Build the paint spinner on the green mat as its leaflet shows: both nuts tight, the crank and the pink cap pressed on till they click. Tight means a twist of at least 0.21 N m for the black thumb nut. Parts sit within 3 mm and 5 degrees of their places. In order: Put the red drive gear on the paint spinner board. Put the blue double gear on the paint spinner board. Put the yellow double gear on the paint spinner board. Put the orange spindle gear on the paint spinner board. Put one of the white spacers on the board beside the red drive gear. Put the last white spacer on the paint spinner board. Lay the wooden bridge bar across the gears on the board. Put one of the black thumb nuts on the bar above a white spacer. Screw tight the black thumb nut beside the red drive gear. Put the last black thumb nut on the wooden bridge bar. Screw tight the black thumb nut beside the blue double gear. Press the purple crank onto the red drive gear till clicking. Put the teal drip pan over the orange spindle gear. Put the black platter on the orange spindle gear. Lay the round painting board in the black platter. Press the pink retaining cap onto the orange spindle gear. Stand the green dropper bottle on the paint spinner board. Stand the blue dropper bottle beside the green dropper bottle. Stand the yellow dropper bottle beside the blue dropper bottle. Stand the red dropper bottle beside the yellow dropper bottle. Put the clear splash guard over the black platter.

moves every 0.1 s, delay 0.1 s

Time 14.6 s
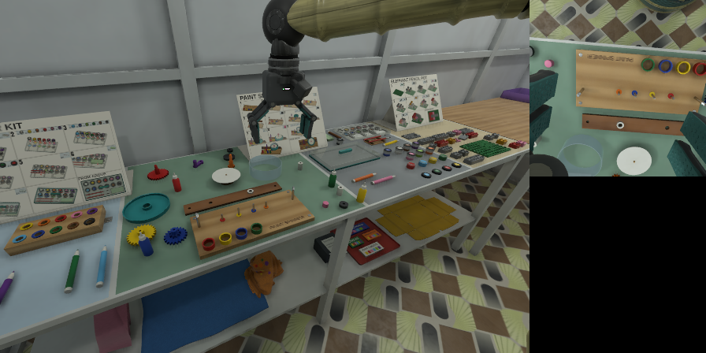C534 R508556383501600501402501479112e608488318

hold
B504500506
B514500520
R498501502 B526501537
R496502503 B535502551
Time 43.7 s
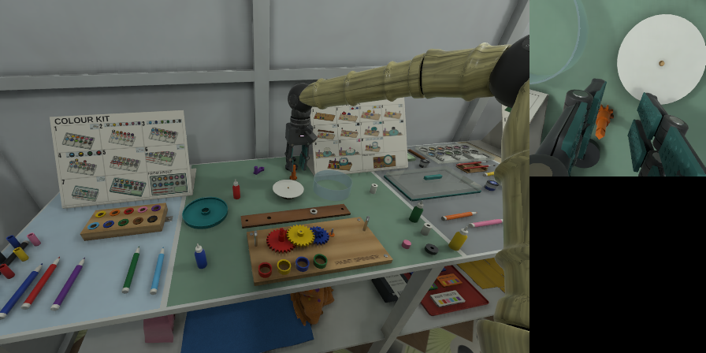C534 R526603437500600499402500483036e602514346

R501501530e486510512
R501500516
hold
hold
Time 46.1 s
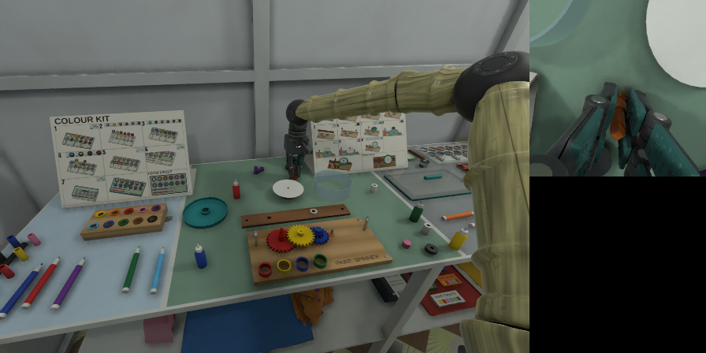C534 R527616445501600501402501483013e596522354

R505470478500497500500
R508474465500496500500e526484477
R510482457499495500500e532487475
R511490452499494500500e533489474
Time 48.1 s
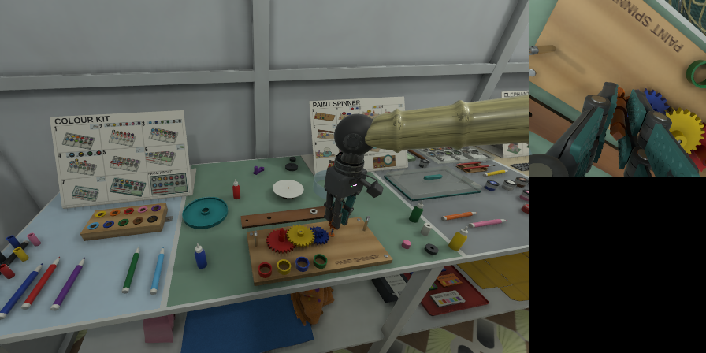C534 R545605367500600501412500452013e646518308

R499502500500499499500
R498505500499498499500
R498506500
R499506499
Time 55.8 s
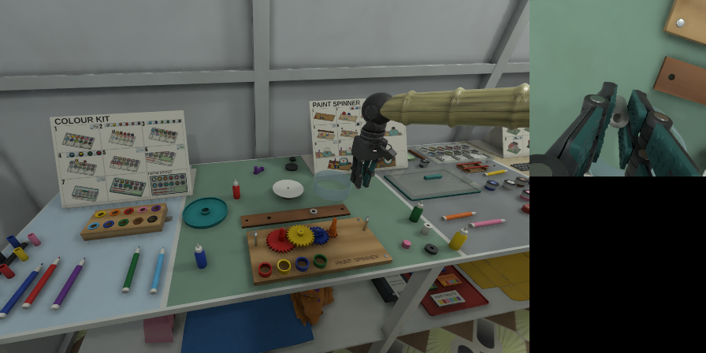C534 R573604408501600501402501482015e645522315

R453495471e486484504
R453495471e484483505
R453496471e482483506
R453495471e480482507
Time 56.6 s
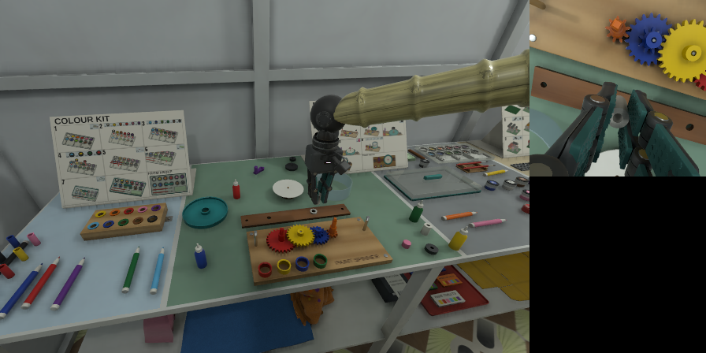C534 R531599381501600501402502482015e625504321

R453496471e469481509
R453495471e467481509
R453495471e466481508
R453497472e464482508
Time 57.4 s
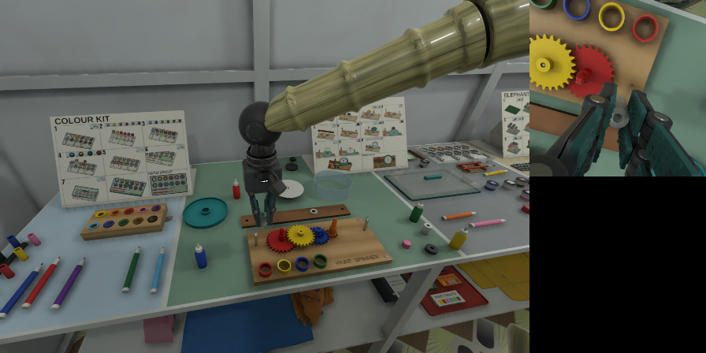C533 R495598359502600501402502482015e599490327

Re498500502
R499499500500501501500
hold
hold
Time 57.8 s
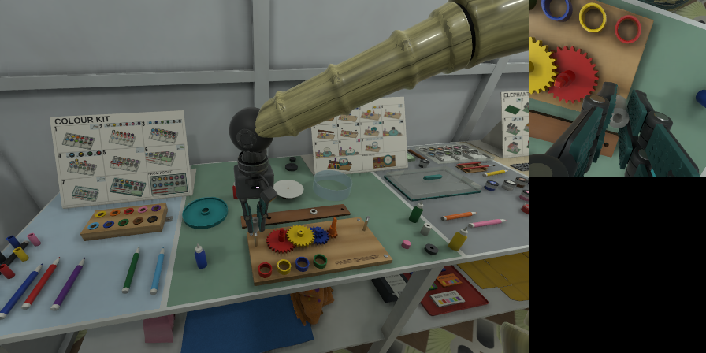C534 R492599357500600500402500483015e596489327

R500503501
R500505502
R500506501
R500505500
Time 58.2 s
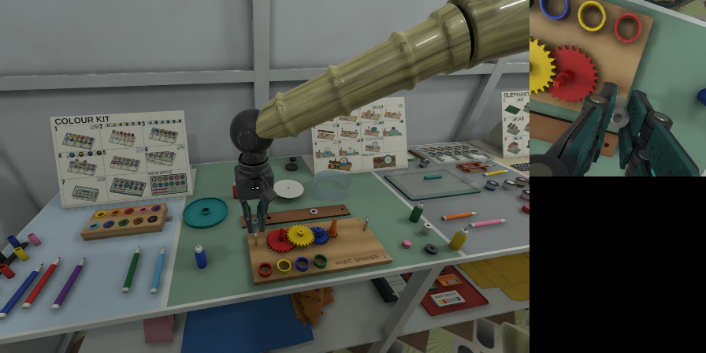C534 R492601358500600500402500483015e595489328

R500505499
R500505500
hold
R500501500
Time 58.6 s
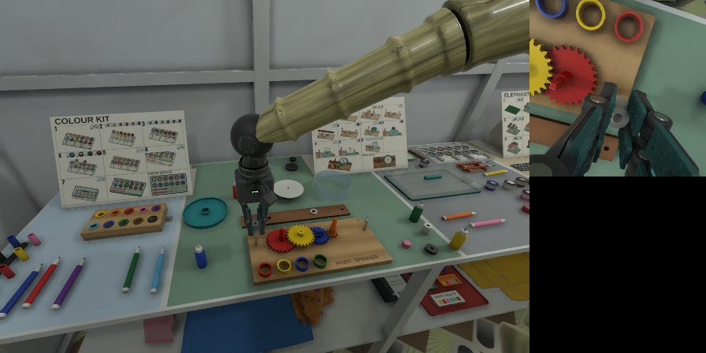C534 R492603358500600500402500483015e595490329

hold
hold
R499503500
R499506500
R500508499e499504505
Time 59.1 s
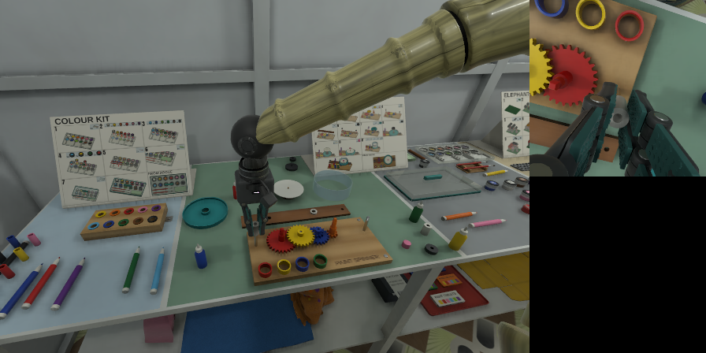C533 R492604358500600500402500483015e594490329

R500507499
R500504500
hold
hold
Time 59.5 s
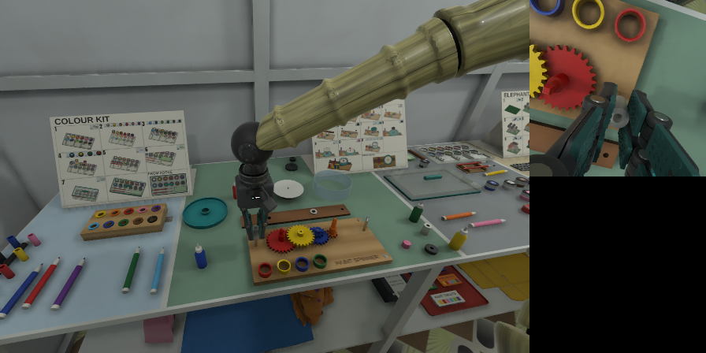C534 R492606358500600500402500483015e594491331

R500505500
R500511500
R499513500
R499513499
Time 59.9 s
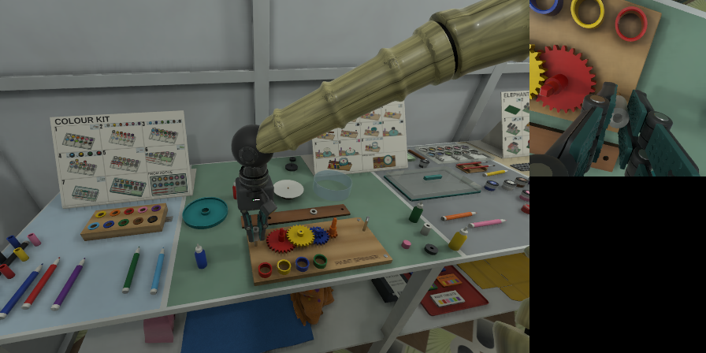C534 R492609358500600500402501483015e593491332

R500513499
R499512500e496505506
R499508500
R500503500500500500523
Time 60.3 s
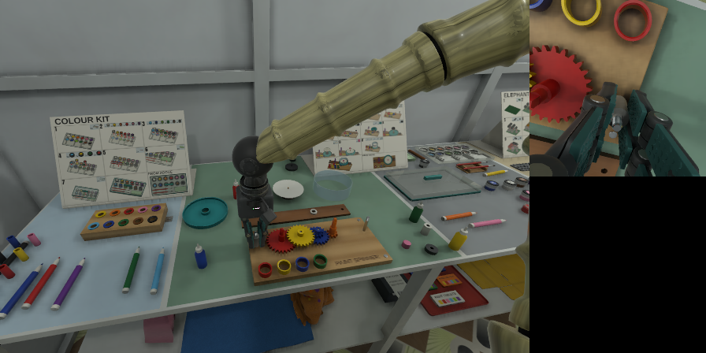C534 R492614358500600500402501483015e591493334

hold
hold
hold
hold
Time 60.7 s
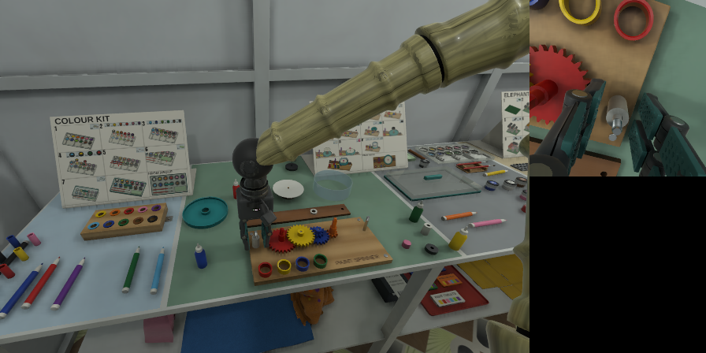C534 R492615358500600500402500483038e590493334

hold
R500487500
R502473500e512494488
R510461501e524495482
R521457502e534497477
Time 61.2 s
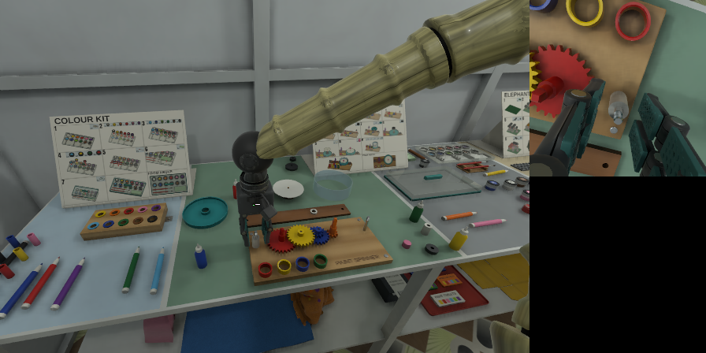C534 R493609358500600501402501483038e593491331

R534463504e543502474
R544474505e547508475
R550485506e549514476
R552493507e549519477
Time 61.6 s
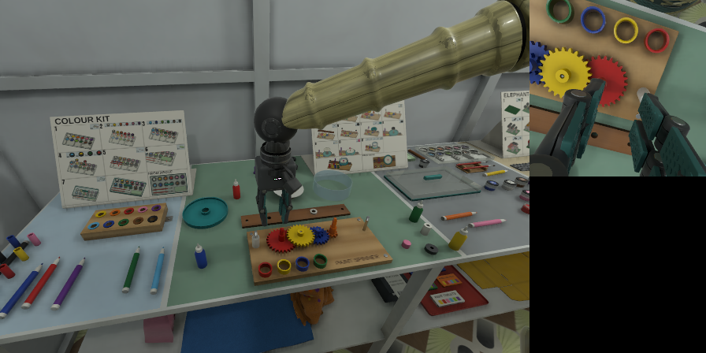C534 R509593360500600501402500483038e617494318

R553499507e548524478
R554502507e546526477
R555505506e545529477
R554508506e543532478
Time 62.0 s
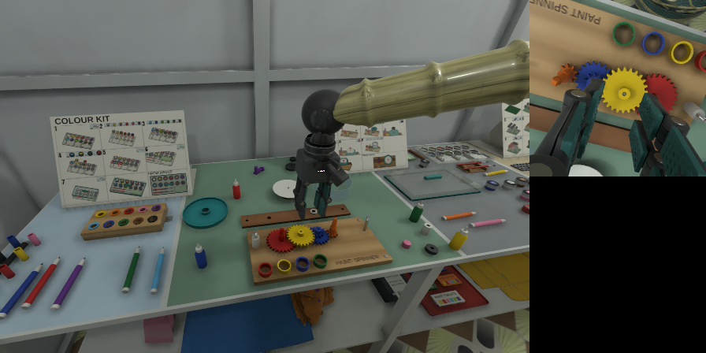C534 R532593362499600500402499483038e638506308

R553509506e541535477
R553509507e539538476
R554509507e537541476
R553509506e535543476
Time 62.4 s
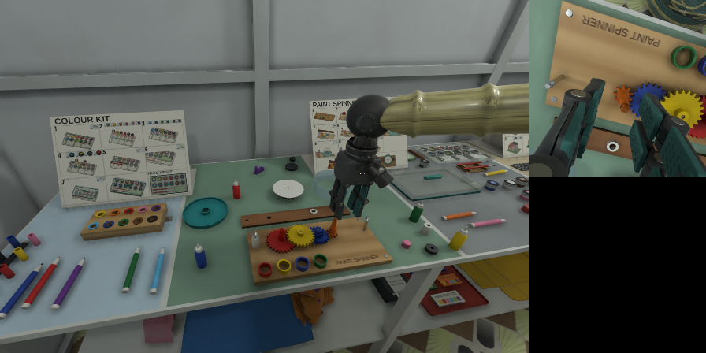C534 R552595365499600500402499483038e652519300

R550508505e531544478
R548508505e528550481
R545508505e526562486
R544508505e522568489
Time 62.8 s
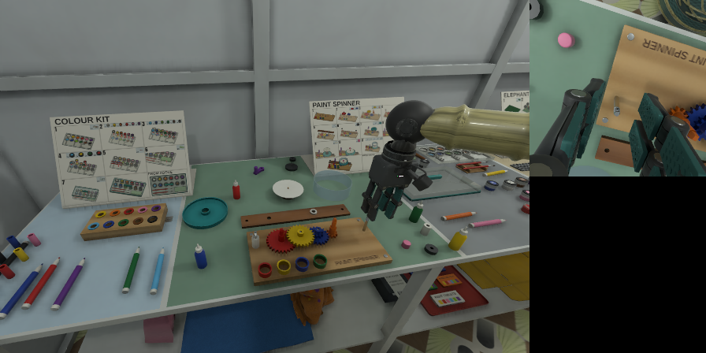C533 R576599368499600501402499483038e669548288

R545508506e517568490
R547508506e513572490
R550509506e509569489
R553513506e506555485
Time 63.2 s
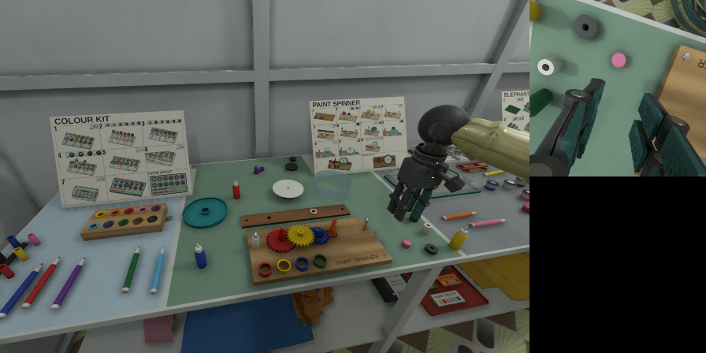C534 R596602370499600501402499482038e676580283

R548515505e504538482
R541519504e503528482
R530520502e503521483
R511512500
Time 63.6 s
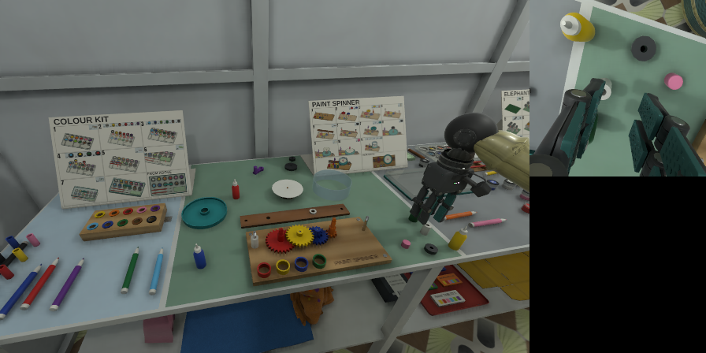C534 R611608372499600500402499482038e676590278

hold
hold
hold
hold
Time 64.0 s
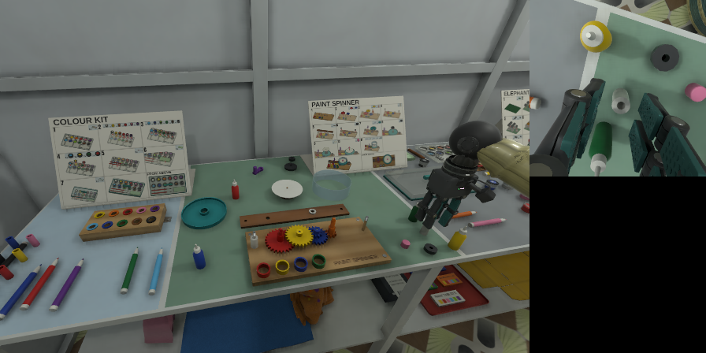C534 R614611372500600501402500482038e675592276

R498506500
R498512500
R499516500e500501497
R500515500e500500497
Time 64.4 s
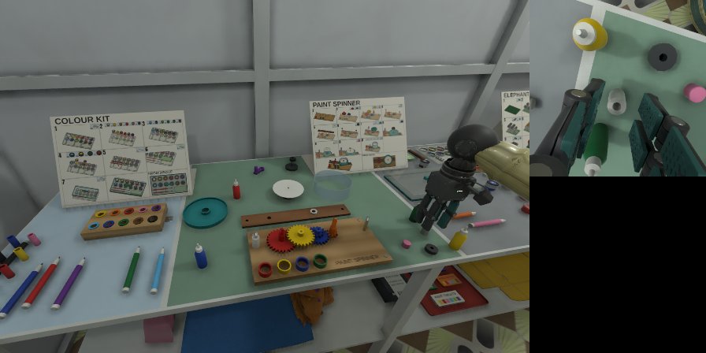C533 R614613372501600501402501482038e677593276

R500510499e500501497
R499505499e500501498
Re500501499
hold
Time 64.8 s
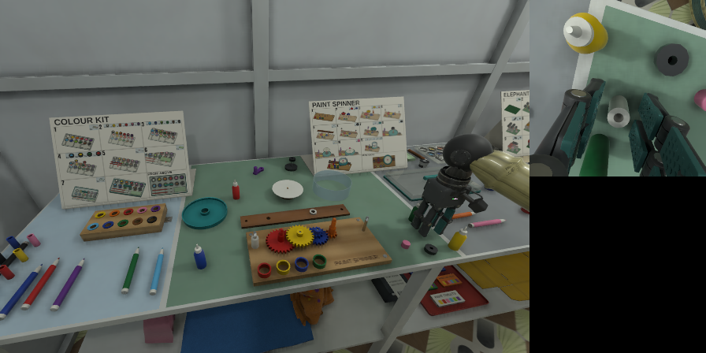C534 R614619372500600501402500482038e676593274

hold
R500500500500500500462
hold
hold
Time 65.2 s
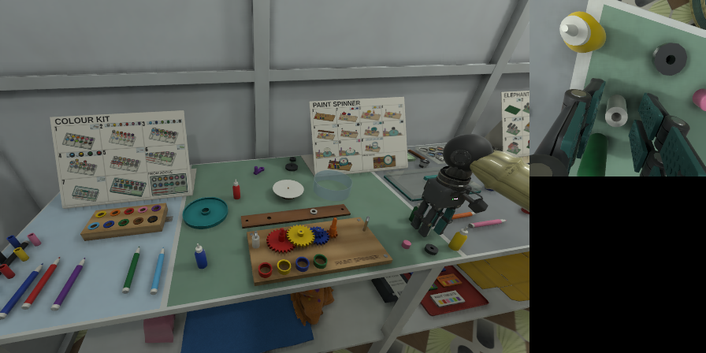C533 R614618372500600501402501482036e677593274

hold
hold
hold
R496489500
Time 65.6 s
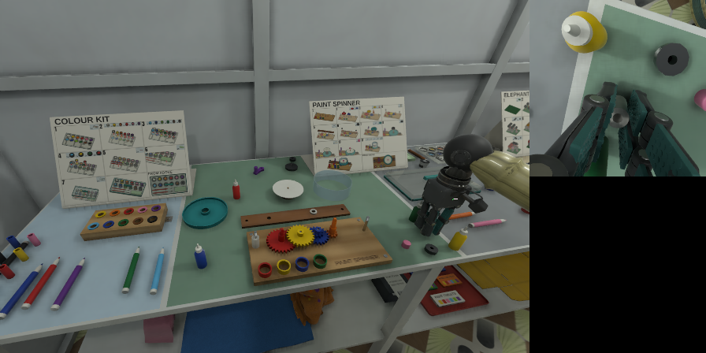C534 R614618372500600501402500482015e677593274

R490478500
R478472499
R466472499
R457476499
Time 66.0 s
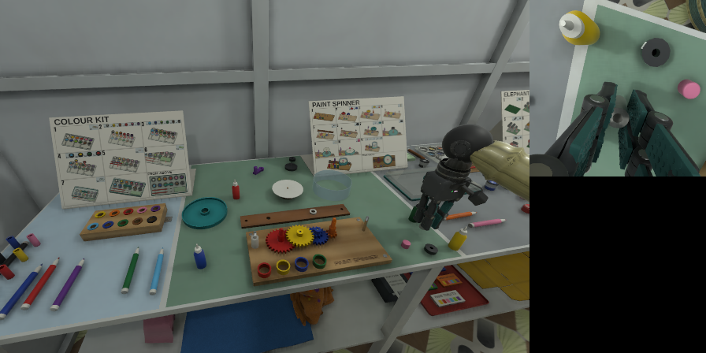C534 R607610372500600501402501483015e675584280

R452481499
R451484499
R452485499
R454487499
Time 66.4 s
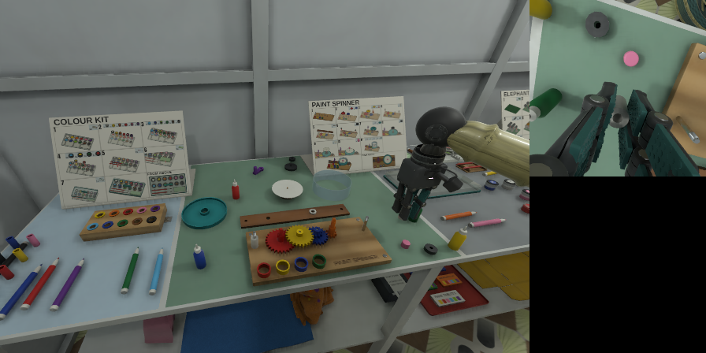C534 R588602372502600501402502482015e671566291

R457490500
R466496500
R475501499
R487503499
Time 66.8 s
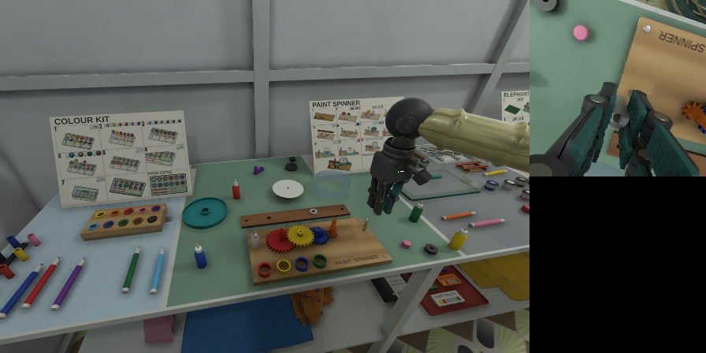C534 R573598371501600500402501482015e667555299

hold
hold
hold
R498501500
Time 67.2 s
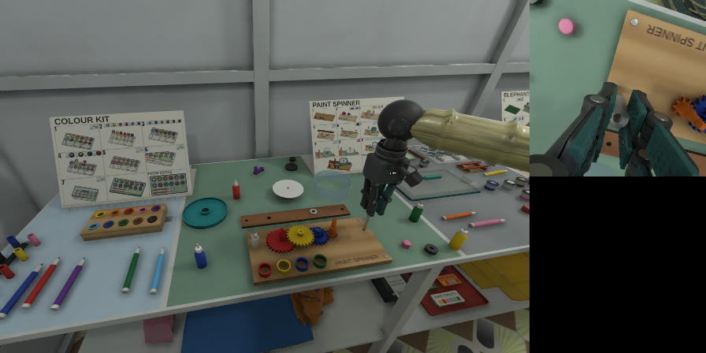C534 R570599371500600500402500482015e666553300

R498504499
R499505499
R500505500
R499505500
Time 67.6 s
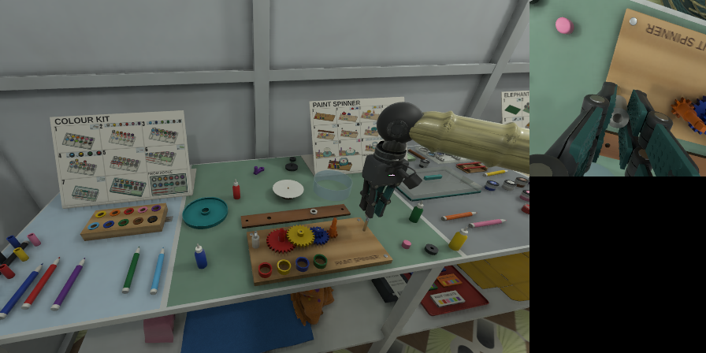C534 R569601371500600501402500482015e666553300

R499505500
hold
hold
hold
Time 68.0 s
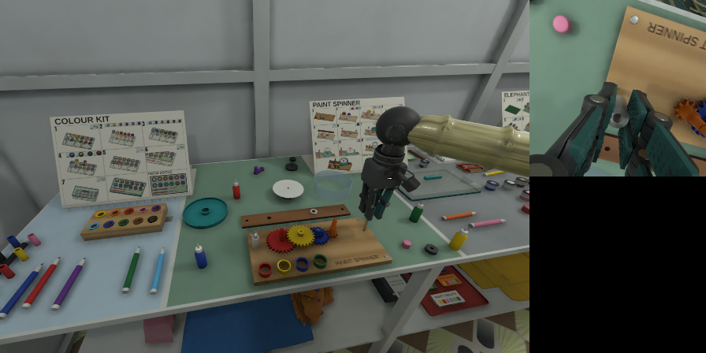C534 R569603371500600501402500482015e666554300

R499503499
R500506499
R500507500
R499506500
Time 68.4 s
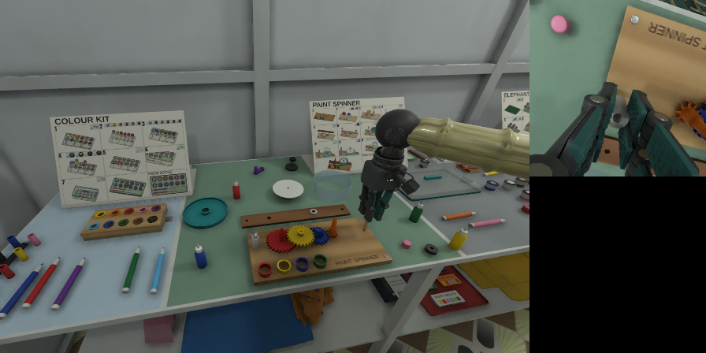C534 R569605371500600500402500482015e666554300

R499505500
hold
hold
R500503500
R500501500
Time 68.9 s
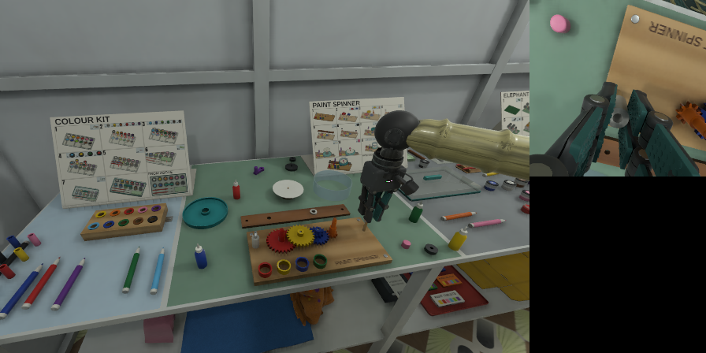C533 R569605371500600501402500482015e666554300

hold
hold
R499501500
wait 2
R499501499
hold
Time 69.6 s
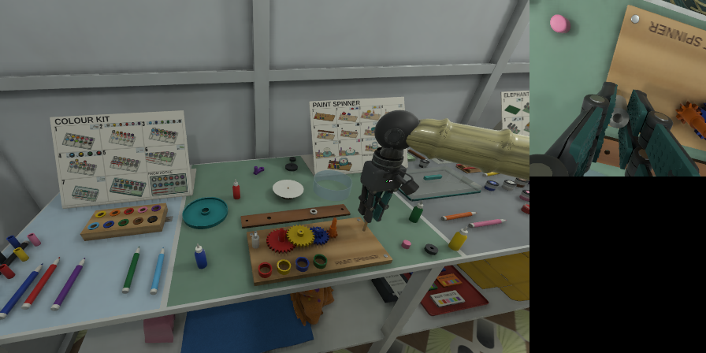C533 R569605371500600501402501482015e666554300

R500501499
hold
R501499500
R500499501
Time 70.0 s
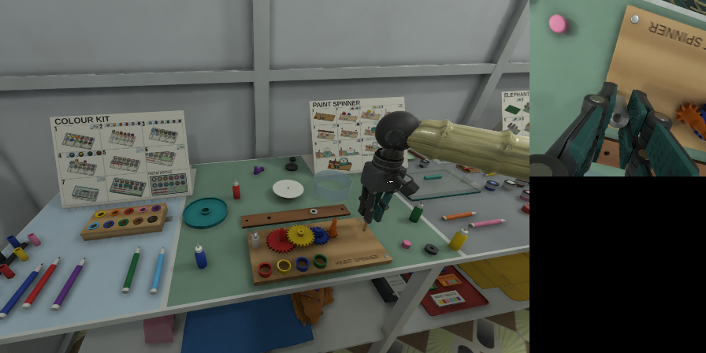C534 R569605371500600501402500482015e666555300

hold
R499499501
R499500501
R499502500
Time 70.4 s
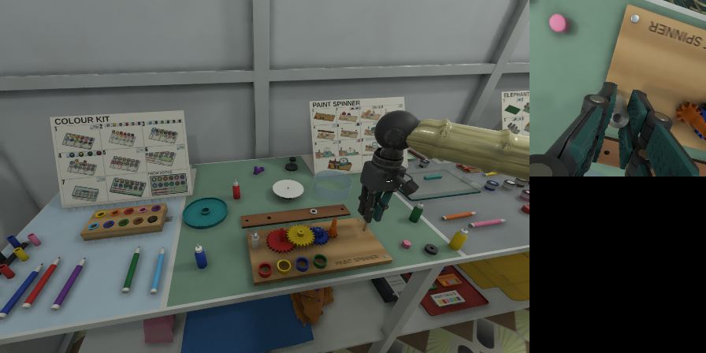C533 R569605372500600500402500482015e666554301

R500503499
hold
hold
hold
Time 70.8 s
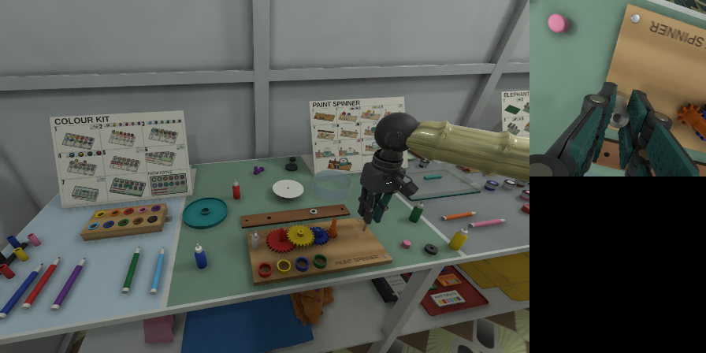C534 R569606371500600501402500482015e666554300

R499506500
R500511500
R500513500
R500513499
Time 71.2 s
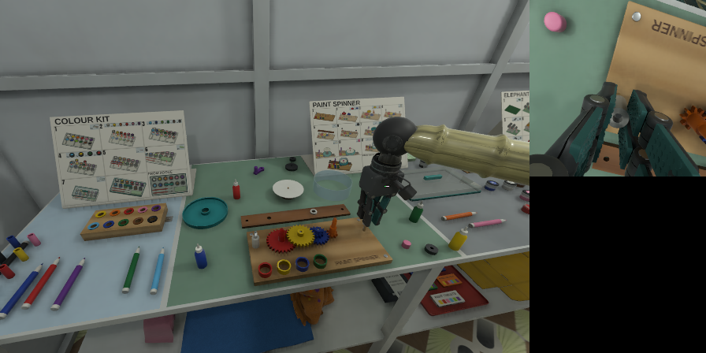C534 R569609371500600500402500482015e666555300

R500513500
R500511500
R500507500
R500504500500500500523
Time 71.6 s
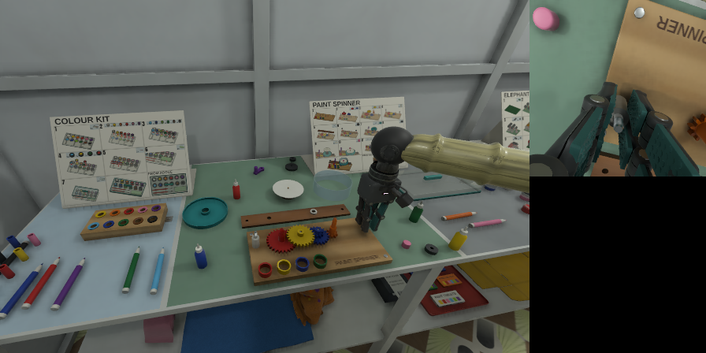C534 R569614371500600501402500482015e667557301

hold
hold
hold
hold
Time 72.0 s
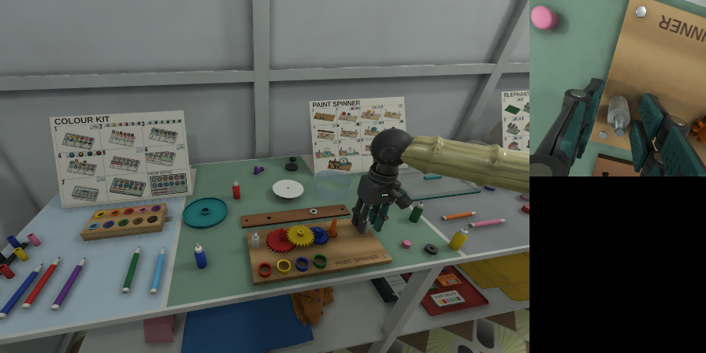C534 R569615371500600500402500482038e667557301

hold
R498486500500498499500e499498502
R495471501500496499500
R488459505500488500500
R479457510500478500524
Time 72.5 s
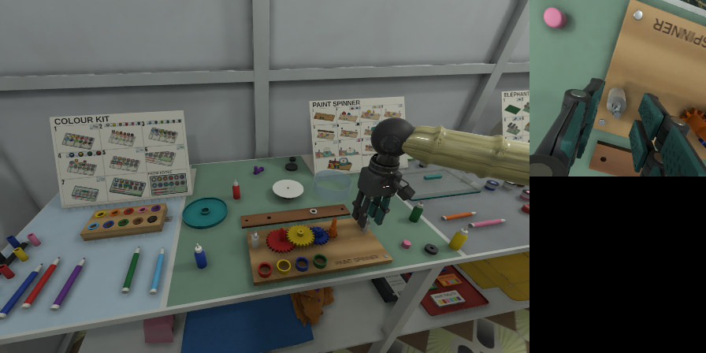C534 R567604372500600501404501474038e665552302

R468468515500467500500
R459481518500459500500e470466532
R456496520500455500500e468474536
R455506521500453500500e467481537
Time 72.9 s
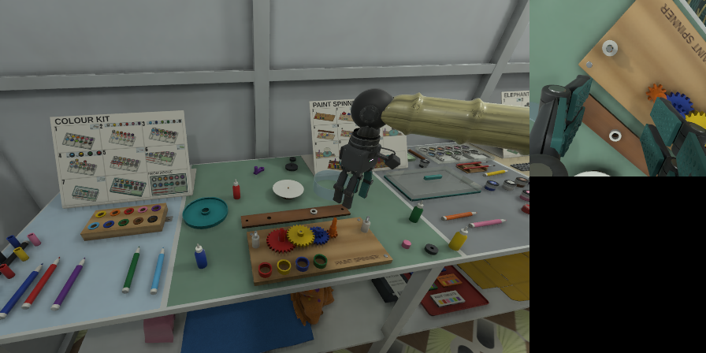C534 R554595379501600500427501432062e656540311

R455512521500453501500e466487537
R456517520500454501500e467492536
R461525517501458501500e470499533
R467532515501464501500e473505530
